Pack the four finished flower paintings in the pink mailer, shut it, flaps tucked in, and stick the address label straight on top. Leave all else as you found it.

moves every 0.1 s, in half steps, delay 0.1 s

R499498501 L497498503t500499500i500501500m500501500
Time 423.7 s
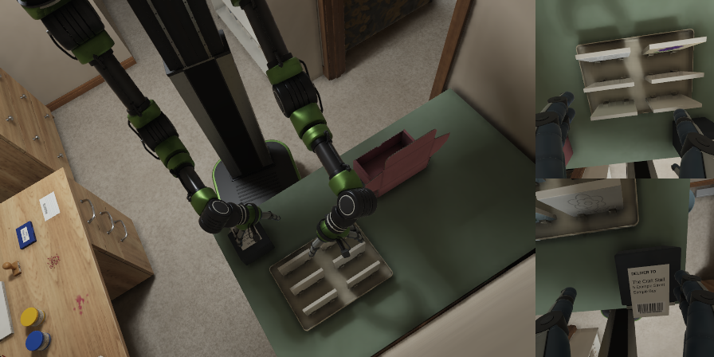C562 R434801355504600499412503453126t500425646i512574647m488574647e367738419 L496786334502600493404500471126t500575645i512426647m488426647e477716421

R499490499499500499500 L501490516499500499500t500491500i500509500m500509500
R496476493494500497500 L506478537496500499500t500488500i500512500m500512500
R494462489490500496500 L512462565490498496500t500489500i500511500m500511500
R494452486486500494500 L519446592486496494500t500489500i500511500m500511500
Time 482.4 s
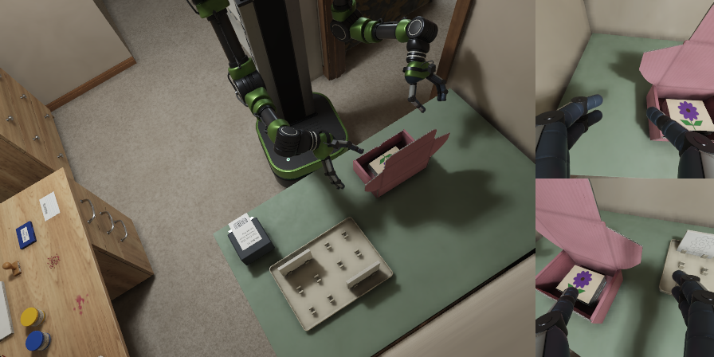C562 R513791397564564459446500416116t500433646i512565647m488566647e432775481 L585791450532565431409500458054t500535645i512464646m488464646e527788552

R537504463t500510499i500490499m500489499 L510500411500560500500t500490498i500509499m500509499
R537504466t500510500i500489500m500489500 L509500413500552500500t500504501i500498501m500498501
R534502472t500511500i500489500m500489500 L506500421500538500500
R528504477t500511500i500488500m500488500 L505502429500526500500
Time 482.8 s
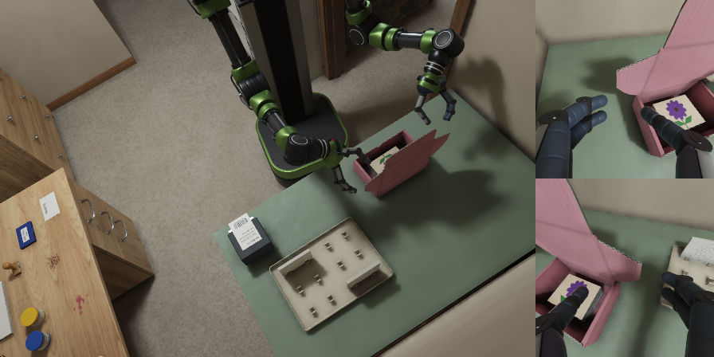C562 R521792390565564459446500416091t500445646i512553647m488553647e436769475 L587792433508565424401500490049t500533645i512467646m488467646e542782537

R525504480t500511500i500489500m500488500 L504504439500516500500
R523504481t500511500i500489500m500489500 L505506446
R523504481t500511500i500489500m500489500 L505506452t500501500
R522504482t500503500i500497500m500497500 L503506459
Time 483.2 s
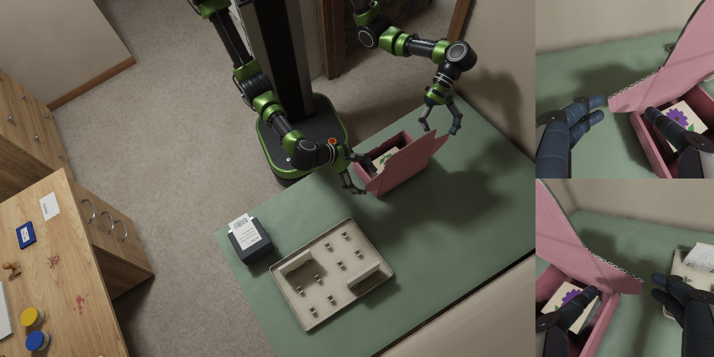C562 R525793386565564459446500416065t500458646i512540647m488540647e440765471 L588793423502565424400500497053t500535645i512465647m488465647e547777528

R515502489t500514498i500489499m500488499 L501502475
Rt500503500i500498500m500498500
Rt500514497i500489498m500489498
Rt500497500i500501500m500502500 L497498503
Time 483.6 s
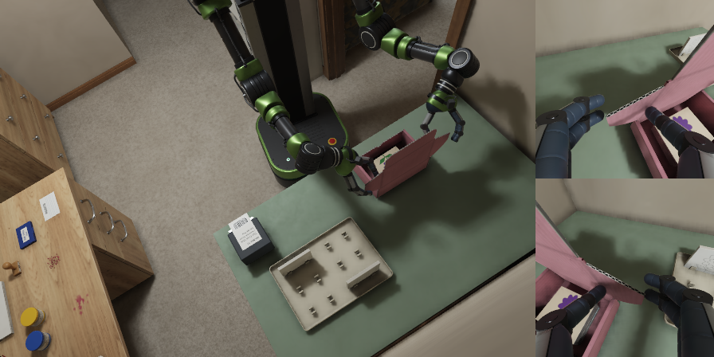C562 R528794385565564459446500416049t500467645i512533646m488533646e441763469 L588794419503565424400500497054t500536645i512465647m488465647e548775526

hold
Rt500494501
hold
hold
R499496501
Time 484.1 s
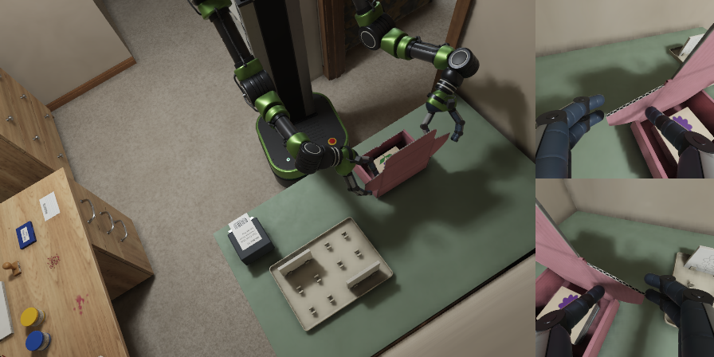C562 R528794385565564459446500416053t500464645i512534646m488535646e441763469 L588794419503565424400500497054t500536645i512465647m488465647e548775526

hold
hold
hold
R496500501t500504500i500496500m500496500 L499498501499502501500t500496500i500504500m500504500
R494500500500498500500t500505500i500495500m500495500 Lt500495500i500505500m500505500
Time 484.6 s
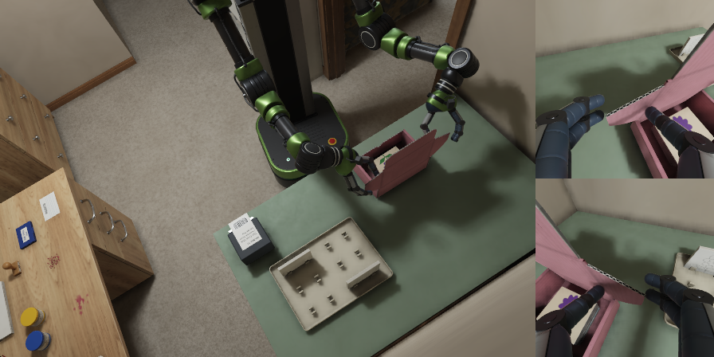C562 R528794385565564459446500416053t500465645i512534646m488534646e441763469 L588794419502564424400500497053t500536645i512466647m488465647e548775526

L500496503i500505500m500505500
Rt500505500i500495500m500495500 Lt500495500i500505500m500505500
Rt500505500i500495500m500495500 Lt500495500i500505500m500505500
Ri500495500m500495500 Lt500495500i500506500m500506500
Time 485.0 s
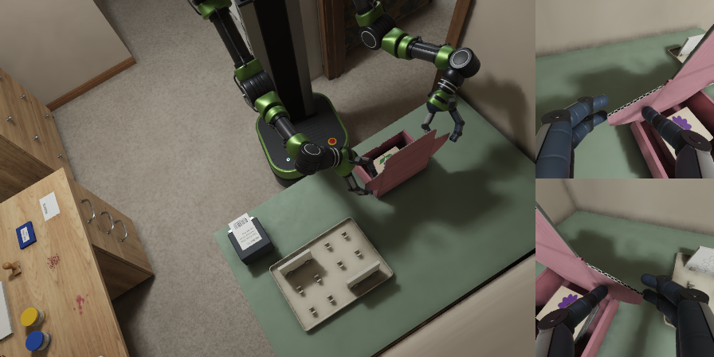C562 R527794384565564460447500415041t500471645i512528646m488528646e441762469 L589794419502564423400499497041t500529645i512471647m488471647e549775526

R497498503499502499500t500504500i500495500m500495500 L497498503t500495500i500506500m500506500
R496498504t500504500i500495500m500495500 L497498503499498499500t500495500i500506500m500506500
R497498506500502500500t500504500i500495500m500495500 L496498504t500495500i500506500m500506500
R496498507500504500500t500504500i500495500m500499500 L494498505500496500500t500495500i500506500m500500499
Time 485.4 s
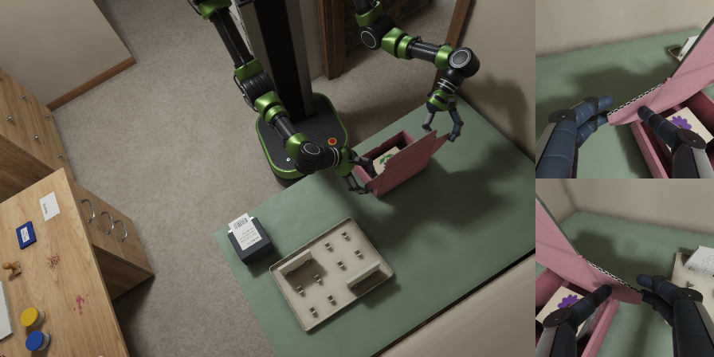C562 R527794385565564459446500416031t500475645i512522646m488524647e441763470 L588794420502564423400500497030t500525646i512478647m488477647e548775527

R494498508500506500500t500504500i500495500m500501500 L493498507500494500500t500499500i500506500
R494498511500510500500t500499500i500495500 L491498508500490500500t500501500i500506500
R494500514500514500500i500495500 L488500511500486500500i500506500
R494500517500520500500i500495500 L485500514500480500500i500506500
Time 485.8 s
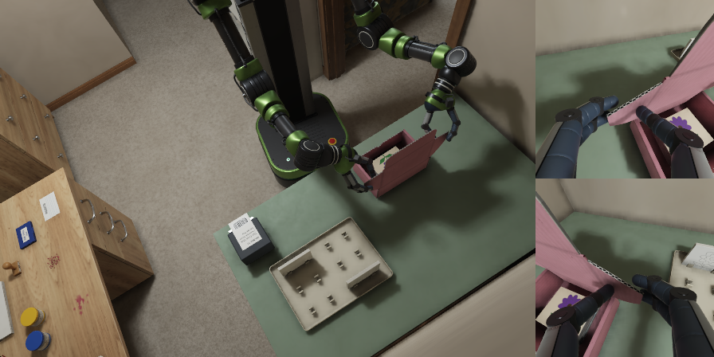C562 R527794386562564455442500419028t500476645i512517646m488525647e440766473 L587794421506564423400500491027t500524646i512485647m488475646e546777529

R494500522499526499500i500495500 L482500516499474499500i500506500
R493500525497530500500i500495500 L480500516499470499500i500506500m500500501
R498500530497534500500i500495500 L475500515499466499500i500506500
R500500530499536499500i500495500 L473500515499462499500i500506500
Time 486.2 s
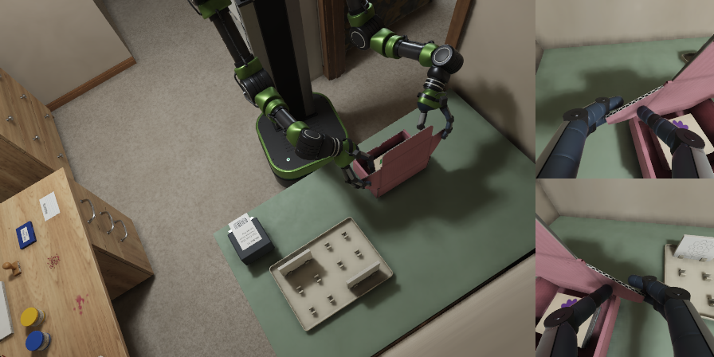C562 R526794390553564445429499430027t500475645i512511647m488527647e439773481 L585794423520564426403500474026t500525646i512491647m488473647e538782534

R505500531499540499500i500495500 L470500512497460500500t500488496i500508496m500511497
R507500531499540499500i500495500m500498499 L467500509497460500500t500477490i500516491m500520493
R512500533497536497500i500499500 L464500506497464500500t500469485i500521487m500527490
R513500532497532497500t500512496i500492496m500489497 L465498503496468498500t500477489i500516490m500521492
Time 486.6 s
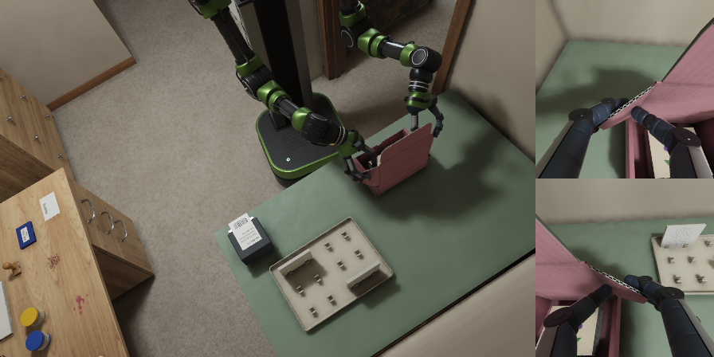C562 R527794394539563433414499449026t500475645i512508647m488528647e438778490 L580795425537563432412500452002t500511640i512499644m488484644e530786541

R517500530497526497500t500523491i500484491m500481494 L466498499496474498500t500482492i500521488m500516494
R520500528497520497500t500530485i500478487m500475491 L466498496496480498500i500523487m500512496
R522500523496512496500t500521489i500483490m500481493 L466498493496488498500t500484493
R522500521494506497500t500516493i500478489m500485495 L468500492496494498500i500525485
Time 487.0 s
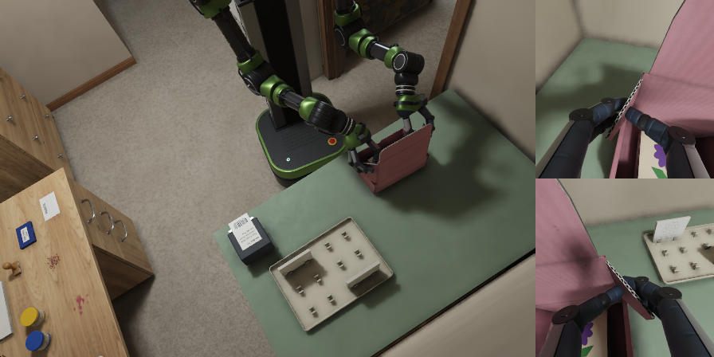C562 R530795399531562428408500461000t500493638i512503644m488512642e439779495 L575795425547561436420499440000t500508640i512497645m488490643e525787544

R522500518494502497500t500512496i500475487m500489497 L469502490494500497500t500484492i500528483
R523500516496498498500i500473485 L472504488i500529482m500508498
Rt500513494i500469482 L479504492497504497500t500483491i500531480m500505499
R514502509t500514493i500467480m500494498
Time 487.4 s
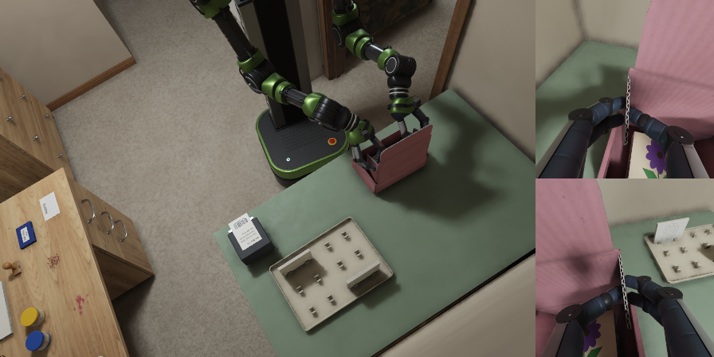C562 R532795401531559425407500462000t500492641i512507647m488508642e440780497 L572794423549558435421499439000t500509641i512494647m488494642e523788545

Rm500495499 Li500533479m500502499
Ri500466479 L489504497
R508502506500496500500i500467479
Ri500466479
